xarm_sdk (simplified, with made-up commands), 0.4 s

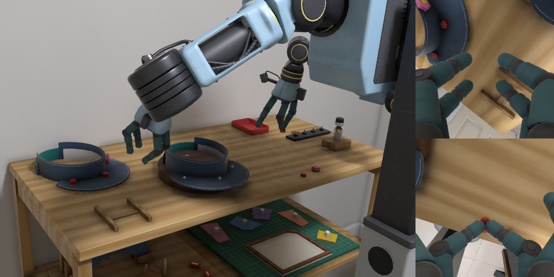R 404 -86 935, 15 9 -98, 35 -93 -4, 112, tips 19 -89 118, 19 70 126, -19 8 127, -19 -8 127. L 419 343 924, 36 10 -93, -80 -49 -36, 27, tips 18 22 131, 19 -21 131, -19 -22 131, -19 22 131. Base. Camera -556 864 1365, 76 -56 -34, -57 -82 5
right.set_servo_cartesian([404.2, -86.0, 935.5, -178.0, -9.9, 20.4])
right.set_gripper_position(850)
right.move_thumb(18.5, -88.6, 118.2)
right.move_index(18.6, 69.9, 126.4)
right.move_middle(-18.6, 8.4, 127.0)
right.move_ring(-18.6, -7.8, 126.8)
left.set_servo_cartesian([419.4, 343.1, 924.4, -158.6, -5.3, -60.6])
left.set_gripper_position(206)
left.move_thumb(18.2, 21.7, 130.8)
left.move_index(18.6, -21.5, 130.7)
left.move_middle(-18.6, -22.1, 131.3)
left.move_ring(-18.6, 21.8, 131.4)
base.move(0.0, 0.0, 0.0)

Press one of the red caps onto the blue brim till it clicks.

right.set_servo_cartesian([397.0, 57.4, 922.0, -179.3, -17.7, 53.4])
right.move_index(18.6, 70.2, 126.3)
right.move_middle(-18.6, -6.7, 118.9)
right.move_ring(-18.6, 6.9, 118.0)
left.set_servo_cartesian([419.4, 343.2, 924.2, -158.7, -5.3, -60.6])
left.move_index(18.6, -21.6, 130.7)
left.move_middle(-18.6, -21.7, 131.2)
left.move_ring(-18.6, 21.8, 131.3)
base.move(0.0, 0.1, 0.0)
